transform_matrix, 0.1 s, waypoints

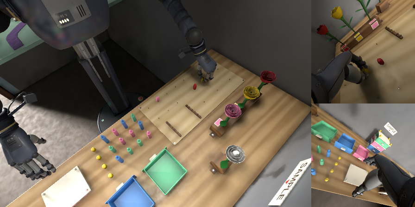R 430 -310 214, 0 0 -100, 100 0 0, 96, tips 15 -12 123, 21 106 124, 4 106 125, -13 107 122, -28 104 102. L 391 431 34, 0 0 -100, -99 -15 0, 10, tips 15 -33 124, 24 -58 126, 6 -58 126, -10 -40 65, -22 -39 59. Base. Camera 772 -32 742, -48 21 -85, 54 84 -10
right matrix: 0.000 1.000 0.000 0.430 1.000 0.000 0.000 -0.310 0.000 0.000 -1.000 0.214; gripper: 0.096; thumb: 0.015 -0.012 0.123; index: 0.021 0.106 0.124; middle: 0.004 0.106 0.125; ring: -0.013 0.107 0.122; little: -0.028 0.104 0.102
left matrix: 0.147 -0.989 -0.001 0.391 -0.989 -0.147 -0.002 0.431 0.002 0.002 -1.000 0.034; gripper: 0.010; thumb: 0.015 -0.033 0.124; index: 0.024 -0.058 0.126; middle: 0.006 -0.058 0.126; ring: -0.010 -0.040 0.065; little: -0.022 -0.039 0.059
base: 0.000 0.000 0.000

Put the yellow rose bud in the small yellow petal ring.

right matrix: 0.000 1.000 0.000 0.430 1.000 0.000 0.000 -0.309 0.000 0.000 -1.000 0.214
left matrix: 0.140 -0.990 0.006 0.391 -0.990 -0.140 -0.003 0.431 0.004 -0.005 -1.000 0.035; gripper: 0.000; thumb: 0.016 -0.043 0.122; index: 0.023 -0.055 0.124; middle: 0.006 -0.053 0.124; ring: -0.010 -0.040 0.062; little: -0.020 -0.039 0.057
